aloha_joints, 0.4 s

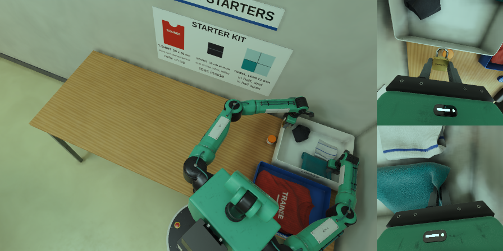R joints 79 17 -93 36 90 -77 -6, 805 -245 853, 0 2 -100, 42 -91 -1, 8. L joints 89 19 -86 59 87 -93 -25, 755 136 1023, 0 0 -100, -91 -41 0, 39. Torso joints 659. Base. Camera -204 25 2303, 34 34 -88, 74 -67 3
[1.556, 0.329, -1.492, 1.036, 1.520, -1.624, -0.438, 0.36, 1.379, 0.298, -1.623, 0.624, 1.565, -1.345, -0.107, 0.07, 0.659, 0.000, 0.000, 0.000]

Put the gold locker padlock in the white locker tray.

[1.557, 0.327, -1.492, 1.032, 1.521, -1.624, -0.440, 0.27, 1.378, 0.297, -1.629, 0.623, 1.557, -1.341, -0.104, 0.06, 0.658, 0.000, 0.000, 0.000]
